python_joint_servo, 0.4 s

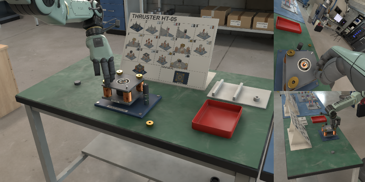R joints -28 44 33 -20 -108 148, 600 183 110, 2 0 -100, -50 -86 0, 4, tips 26 47 146, 30 62 147, 9 78 151, -14 52 68. Torso joints 824. Base. Camera 18 -589 565, 60 64 -47, 71 -70 -5
arm.servo_j([-0.494, 0.769, 0.577, -0.350, -1.887, 2.582])
arm.gripper.move(0.004)
arm.move_thumb(0.026, 0.047, 0.146)
arm.move_index(0.030, 0.062, 0.147)
arm.move_middle(0.009, 0.078, 0.151)
arm.move_ring(-0.014, 0.052, 0.068)
torso.move(0.824)
base.move(0.000, 0.000, 0.000)

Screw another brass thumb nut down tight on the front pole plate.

arm.servo_j([-0.504, 0.749, 0.614, -0.339, -1.915, 2.575])
arm.gripper.move(0.000)
arm.move_index(0.030, 0.062, 0.146)
arm.move_middle(0.009, 0.078, 0.150)
